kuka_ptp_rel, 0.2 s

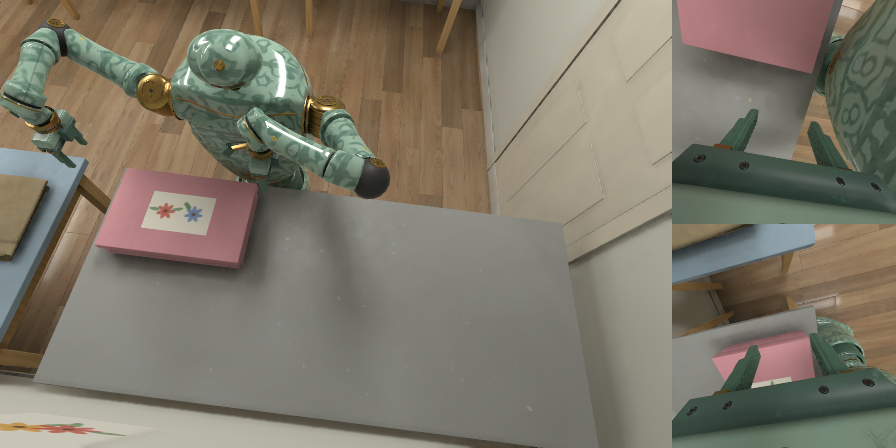R joints 72 115 -39 129 157 -124 -26, 291 -455 219, -1 0 -100, -100 -1 1, 70. L joints 126 31 -75 139 159 -112 57, 284 100 223, -1 -1 -100, -100 0 1, 70. Torso joints 215. Base. Camera 826 321 1112, -43 -1 -90, -13 99 5

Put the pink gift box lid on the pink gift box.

R: PTP_REL {A1 0.15, A2 0.19, A3 -0.18, A4 -0.01, A5 0.01, A6 0.02, A7 -0.22}
